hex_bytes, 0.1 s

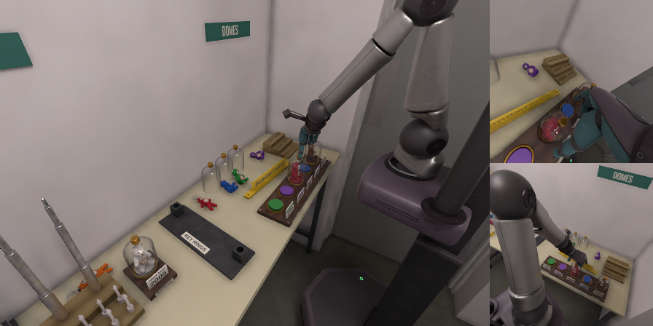R 227 473 847, -11 99 1, 22 1 97, 71, tips 15 -12 123, 15 105 124, 6 43 75, -10 40 66, -21 39 60. Base. Camera 1499, 0 54 84, 100 0 0

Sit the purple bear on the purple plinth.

8578447F680080080056B7FF88A8187F97BC818800800800800800800800800800800800800
